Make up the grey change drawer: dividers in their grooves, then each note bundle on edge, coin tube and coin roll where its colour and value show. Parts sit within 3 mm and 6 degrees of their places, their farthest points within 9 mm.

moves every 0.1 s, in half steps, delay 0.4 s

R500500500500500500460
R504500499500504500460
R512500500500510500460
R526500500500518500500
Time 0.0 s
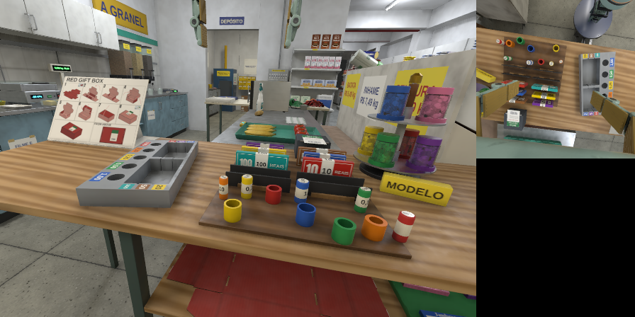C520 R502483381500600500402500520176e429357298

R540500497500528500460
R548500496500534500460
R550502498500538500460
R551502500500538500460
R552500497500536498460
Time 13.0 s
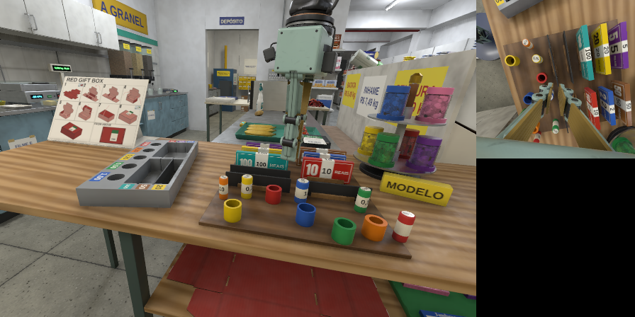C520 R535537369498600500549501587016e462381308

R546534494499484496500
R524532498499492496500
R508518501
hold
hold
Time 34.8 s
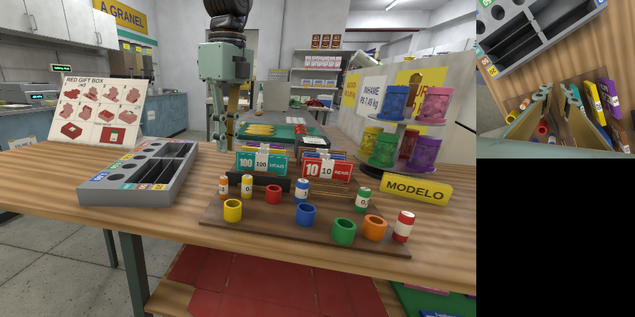C520 R492541392500600501563500578016e441376321

R549506463498472498500
R532514474498480498500
R518518485500488498500
R507512495
R502504498
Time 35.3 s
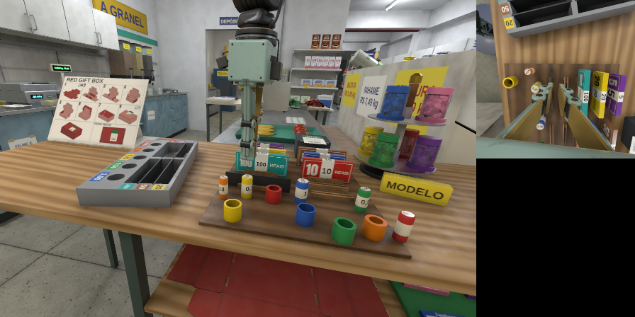C520 R510541378499600501530499595016e450377314

hold
hold
R500512500
R500526500
R500544500
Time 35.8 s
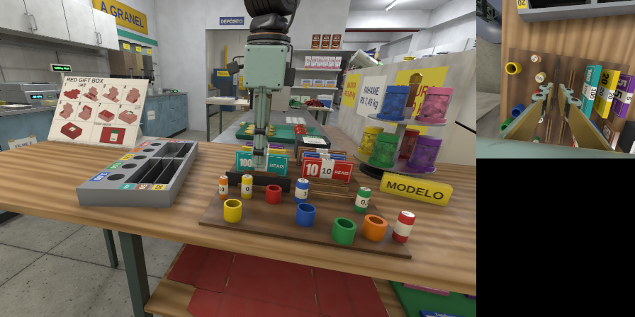C520 R514544374500600501520499598016e454378313

R500550500
R500544500
R500528502
R500510500
hold
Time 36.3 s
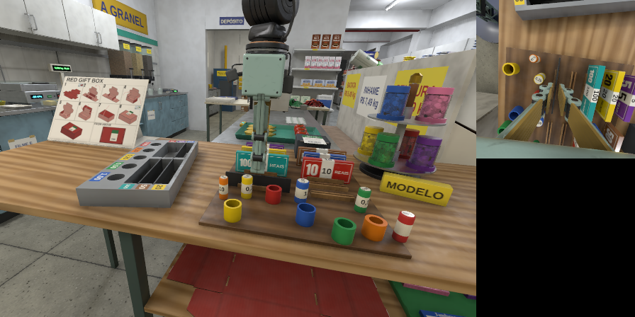C520 R514549374500600500520500598016e455381315

hold
hold
R500500500500500500484
hold
hold
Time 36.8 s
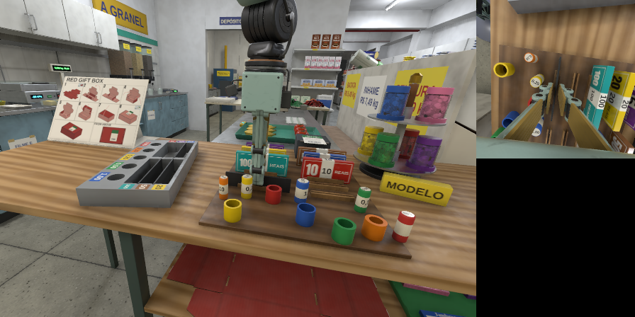C520 R514555374500600500520500598016e458384318

hold
hold
hold
hold
hold
R500488500
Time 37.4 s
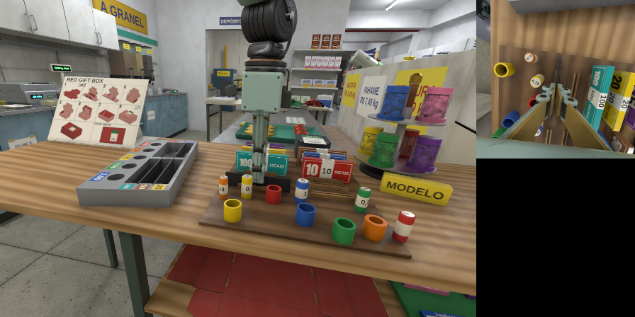C520 R514555374500600500520500598003e458384318

R500470500
R494442503500502500500
R488424510500508500500
R468426524498518500500
R449444537498526500500
R435470546498534500500
R429486549500538502500
R427498551500538502500
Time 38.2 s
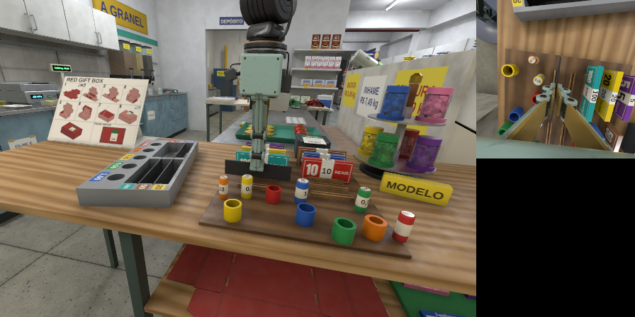C520 R513545375500600501523499597003e453378314

R427500551500538502500
R427500551500538502500
R429502551502538502500
R429502551503540504500
R427500551502540502500
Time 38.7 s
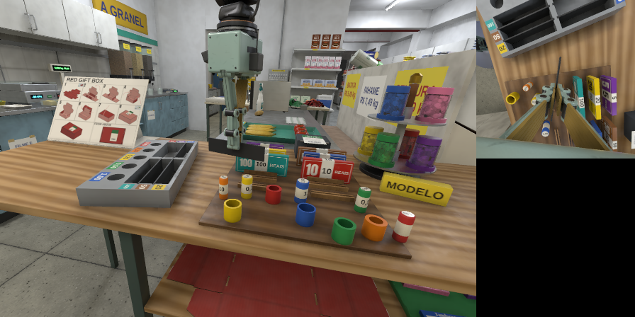C520 R497537386501600500551500586003e441374318

R427500551502538502500
R427500551502538502500
R429500549502538502500
R429500549503538504500
R427500551502538502500
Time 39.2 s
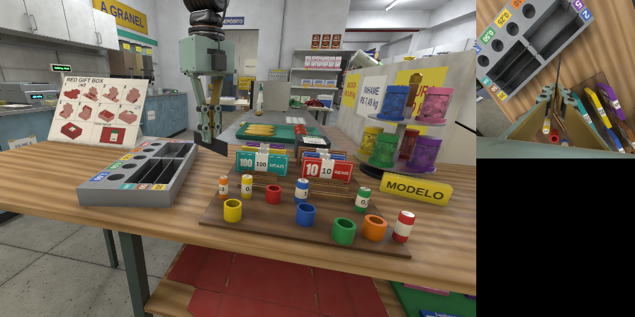C520 R478537400501600499578500562003e431374325

R429500551500538502500
R429500549500538502500
R435504548502536502500
R446520538502528502500
R462532527502520502500
